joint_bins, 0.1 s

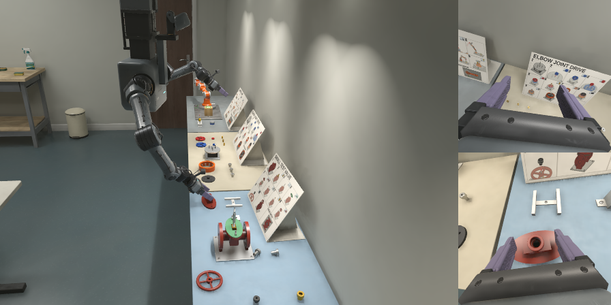R joints 50 61 -122 104 27 -25 -109, 403 -267 854, 66 29 -70, 40 -92 -1, 78. L joints -44 55 63 133 -69 -34 -72, 393 545 1209, 72 26 -64, 34 -94 0, 94. Torso joints 567. Base. Camera 638 -1880 1856, -7 91 -42, 100 9 3

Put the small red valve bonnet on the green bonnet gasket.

126 126 128 124 129 129 129 212 128 128 128 128 128 128 128 255 128 128 128 128
